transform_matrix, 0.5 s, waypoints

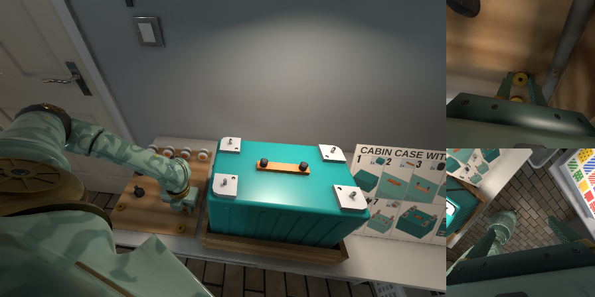R 415 -390 501, 0 0 -100, 0 -100 0, 110. L 294 339 22, 0 0 -100, 46 -89 0, 31. Base. Head 38 45. Camera 143 50 624, 56 43 -71, 61 -79 0
right matrix: 1.000 0.000 0.000 0.415 0.000 -1.000 0.000 -0.390 0.000 0.000 -1.000 0.501; gripper: 0.110
left matrix: 0.886 0.464 -0.003 0.294 0.464 -0.886 0.001 0.339 -0.002 -0.002 -1.000 0.022; gripper: 0.031
base: 0.000 0.000 0.000
head: 0.662 0.786

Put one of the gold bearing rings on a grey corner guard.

right matrix: 1.000 0.000 0.000 0.415 0.000 -1.000 0.000 -0.391 0.000 0.000 -1.000 0.500
left matrix: 0.886 0.464 -0.003 0.294 0.464 -0.886 0.002 0.339 -0.002 -0.003 -1.000 0.038; gripper: 0.000
